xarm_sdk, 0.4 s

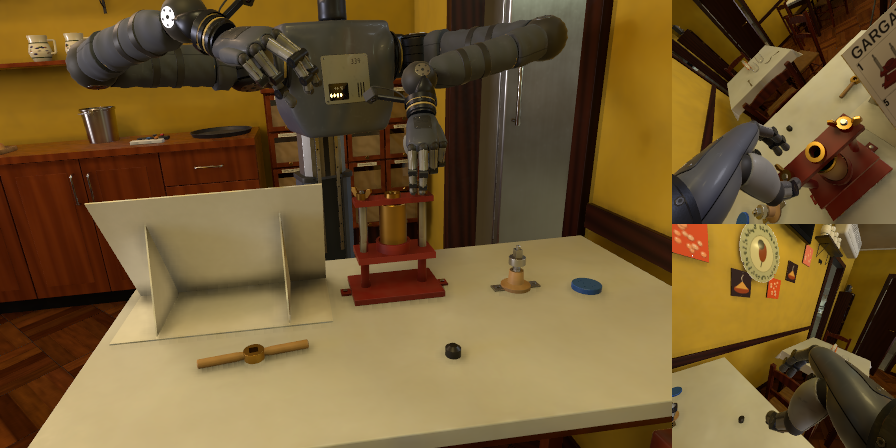R 526 -249 435, 21 54 -81, 93 15 34, 59, tips 15 10 124, 24 84 125, 6 84 125, -10 40 66, -22 39 60. L 428 8 233, -1 -1 -100, -90 44 1, 43, tips 18 -20 124, 23 -78 125, 6 -79 126, -10 -40 66, -21 -39 59. Camera 1201 -457 465, -89 33 -33, 37 93 -6
right.set_servo_cartesian([525.9, -249.4, 434.6, 157.5, -28.3, 110.5])
right.set_gripper_position(527)
right.move_thumb(14.7, 9.5, 124.3)
right.move_index(23.9, 83.7, 125.5)
right.move_middle(6.0, 84.3, 125.3)
right.move_ring(-9.9, 40.5, 65.8)
right.move_little(-21.5, 38.9, 59.6)
left.set_servo_cartesian([428.1, 7.8, 233.4, 179.6, -0.6, -115.8])
left.set_gripper_position(381)
left.move_thumb(17.9, -20.2, 124.3)
left.move_index(23.4, -78.1, 125.3)
left.move_middle(6.3, -78.5, 125.6)
left.move_ring(-9.8, -40.3, 66.0)
left.move_little(-21.4, -38.6, 59.0)

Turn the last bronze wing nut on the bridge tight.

right.set_servo_cartesian([526.3, -248.2, 434.5, 157.6, -28.2, 110.5])
right.set_gripper_position(523)
right.move_thumb(14.7, 9.4, 124.3)
right.move_index(24.0, 84.0, 125.5)
right.move_middle(6.0, 84.4, 125.3)
right.move_ring(-9.9, 40.5, 65.7)
right.move_little(-21.2, 39.0, 59.1)
left.set_servo_cartesian([455.2, 31.6, 232.4, 179.4, -0.6, -115.8])
left.set_gripper_position(436)
left.move_thumb(15.4, -13.6, 124.4)
left.move_middle(5.8, -78.3, 125.6)
left.move_ring(-9.8, -39.9, 66.1)
left.move_little(-21.2, -38.7, 59.2)
